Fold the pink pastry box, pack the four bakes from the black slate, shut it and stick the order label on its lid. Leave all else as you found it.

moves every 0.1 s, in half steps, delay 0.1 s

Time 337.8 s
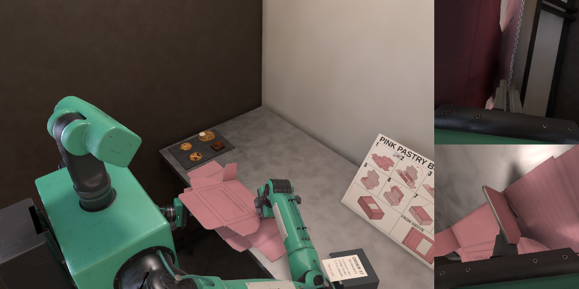C538 R526768488474589538511542410000e548722375 L478773497595520524482598488002e358714528

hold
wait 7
R493526502499500507500
R496516505497500516500
R502500507497500526500
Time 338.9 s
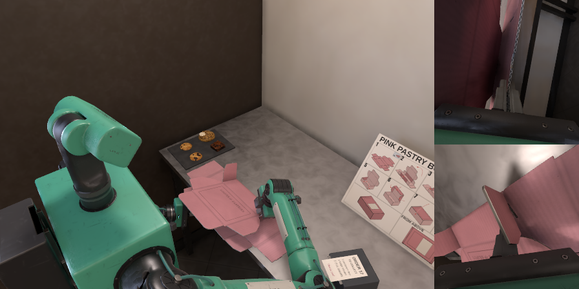C538 R526767489472588537510541409000e548722376 L478773497595520524482598488002e358715528

R506486508496498533500
R508480509498500537500e493498518
R509478505500502537500
R513478500500504537500 L503492500497502503500
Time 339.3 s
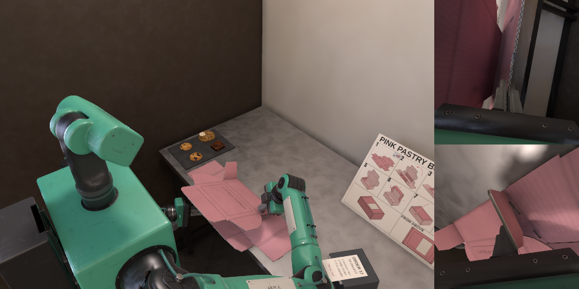C538 R527765490453582533503539408000e547722378 L479773498595520524482598488002e358715528

R514482499499506536500 L503492500494500510500
R518486497500508534500 L503490503487498518500
R519488495500512534500 L503490503481498526500
R521490497499516533500 L503488503480498530500
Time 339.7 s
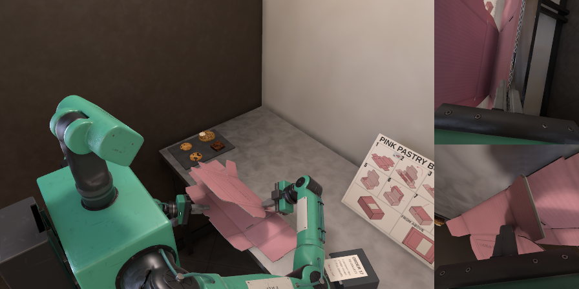C538 R531761491434566536488538408000e545724380 L479772498593530521474595482002e358711530

R520490498496518530500 L504490501480498530500
R518490500495520527500 L504492501480500530500
R517492501494524523500 L504492501480500530500
R519496505492528522500 L503494503479500532500
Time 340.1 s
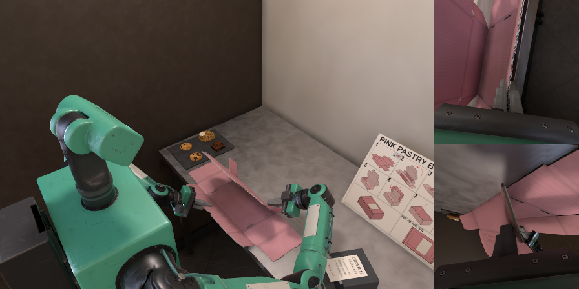C538 R536759491426549545465529411000e543728378 L481769499582555514451581467002e362702535

R520494507490528521500 L503496503480498533500
R522496508487528518500 L503498503480498533500e535476521
R522496511487528515500 L505500504480498533500
R524498512487530515500 L505502504479498535500
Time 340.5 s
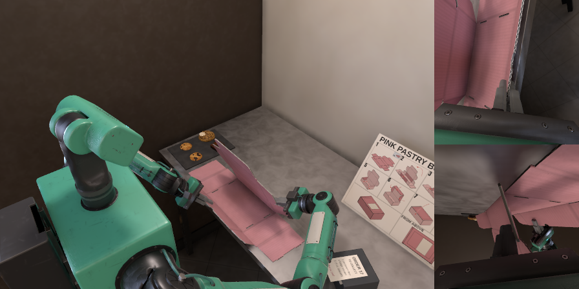C538 R540758493430543557444515419000e542730376 L482767500568574504435562456002e368696539

R525498513490530512500 L505504504479498535500
R532502509496522502500 L505506504479498535500
R537506502503514490500e506494492 L505508504479498535500
R532506496511502481500e508492494 L505512504478498536500
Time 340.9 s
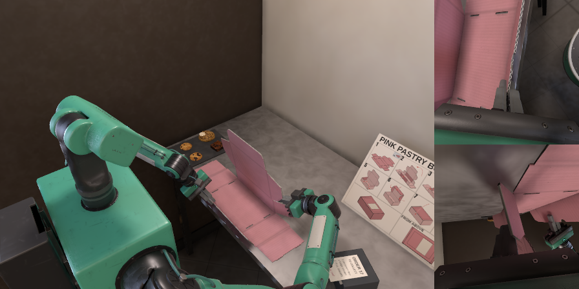C538 R547758496439543567429508430000e543730373 L484765501549587491424538448003e375693542

R523504491516492474500 L506514505478498536500
R520504488519488471500 L506516505479498535500
R520504488519486471500 L506518505480498533500
R520504488517486470500 L503518503484498528500
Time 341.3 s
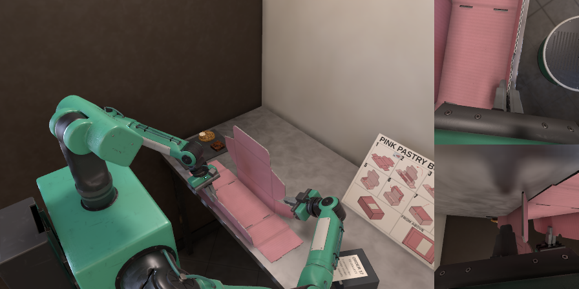C538 R552759494444545569436530429000e544730371 L486764503528593477417511445003e385694544

R520504488517486470500 L500520500490498521500
R519502487517486473500 L498520499495498512500
R517504489517488473500
R516504490516488472500
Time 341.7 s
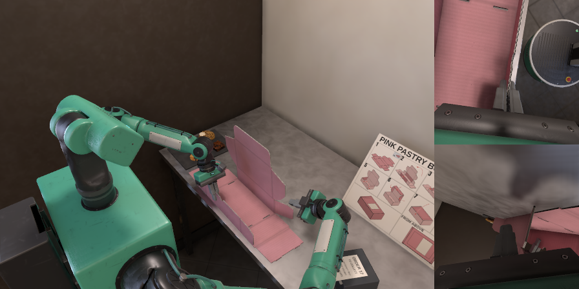C538 R557760491447548570453551428000e544730369 L488764503519594470417499444002e389694544

R515504492516486472500
R511506493516484472500
R508510494514484470500
R504510498512482471500
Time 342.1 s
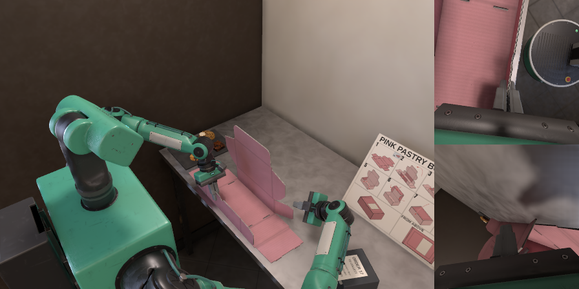C538 R560762490450550570471567431000e544730368 L488764503519594470417499444002e389694544

R502510501510482472500e505490509
R499512504510482472500
R497514503510480472500
R493512505509480471500
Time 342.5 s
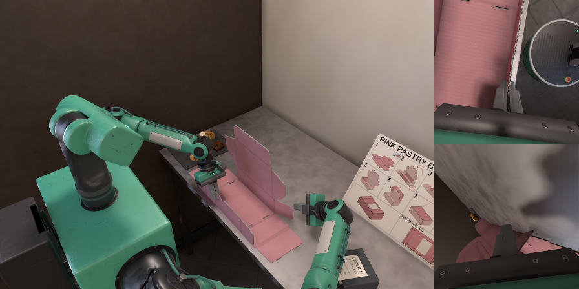C538 R560765491452556568499577436000e545729370 L488764503519594470417499444002e389694544

R493512505509480471500
R493514505507480472500
R493516505507482472500
R496510505505486478500
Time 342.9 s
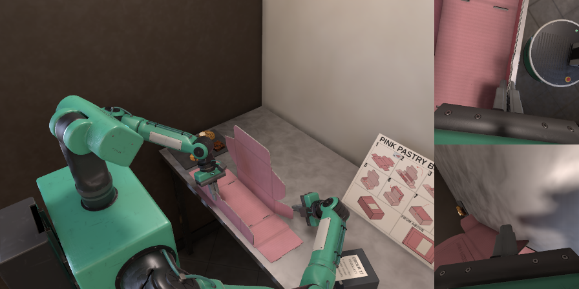C538 R559768492455562565526578443000e545729372 L488764503519594470417499444002e389694544

R497506503503490487500
hold
R498500499501500498500
hold
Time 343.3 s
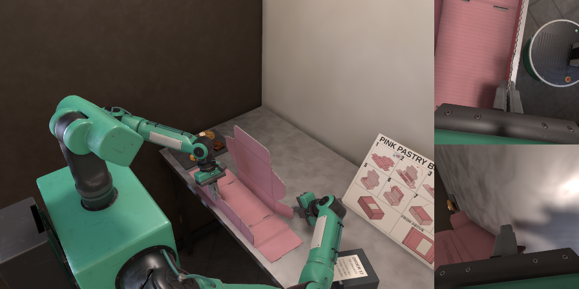C538 R558769493457564563536577447000e544728372 L488764503519594470417499444002e389694544

R498500499500500500500
R498500493
R492500470498502499500 L494516498
R484502445497504497500
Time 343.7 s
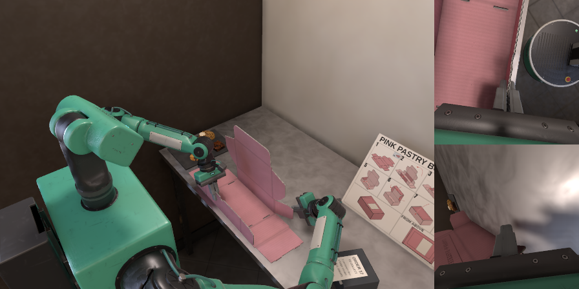C538 R558769492457564563536577447000e545730369 L488764503519594470417499444002e389694544

R474502434491502495500 L494514495
R465504439486502491500e516498438
R460502454496508486500e510500435
R459502465504516483500e497512435 L494514498
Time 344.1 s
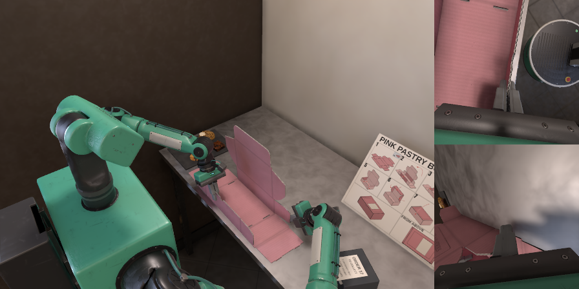C538 R552771479463571560539571441000e548731353 L487764503519594471417499444002e389694544

R463502479508520481500
R470500493508522478500
R472500500502520473500
R471498504496518471500
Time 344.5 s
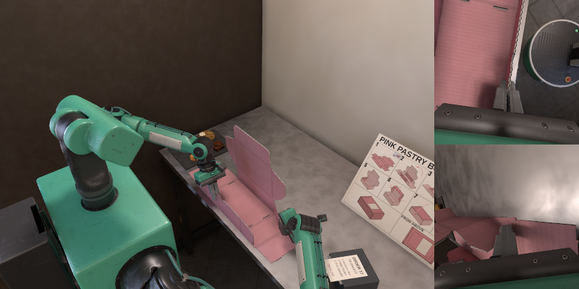C538 R545771475482571568540568439000e546733345 L487764503519594471417499444002e389694544

R470498508489514473500
R470500511481508473500
R473500514475504474500
R474500515472502477500
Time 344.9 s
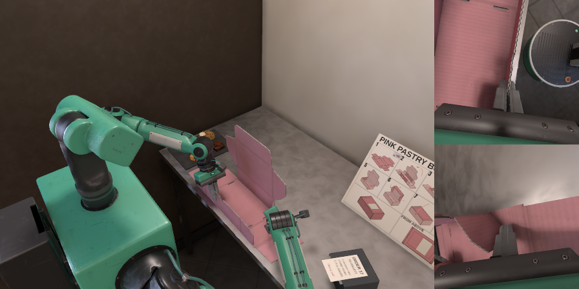C538 R538771477507579561547551428000e544735353 L487764503519594471417499444002e389694544

R473500517471502478500
R473500519468500479500e499478585
R473502527468500479500e494474594
R473500535471500478500
